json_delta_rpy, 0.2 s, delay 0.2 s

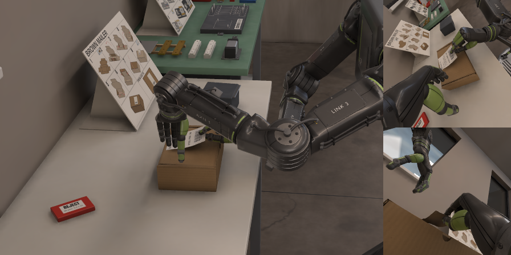R 512 -9 909, 96 -5 -26, 26 -1 97, 0, tips 15 43 124, 17 53 125, 7 45 63, -10 43 56, -22 42 51. L 559 148 947, -2 9 -100, -17 98 9, 75, tips 15 -1 124, 21 -92 126, 4 -92 125, -12 -92 122, -28 -92 108. Base. Camera 372 1540 1724, 10 -89 -45, -100 -9 -4

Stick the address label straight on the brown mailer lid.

{"right": {"position": {"x": 0.4, "y": 1.1, "z": -0.6}, "rotation": {"roll": 0.0, "pitch": 0.0, "yaw": -0.7}}, "left": {"position": {"x": 1.1, "y": -41.8, "z": -15.0}, "rotation": {"roll": 0.2, "pitch": 0.3, "yaw": 0.0}, "grip": 0.78}}
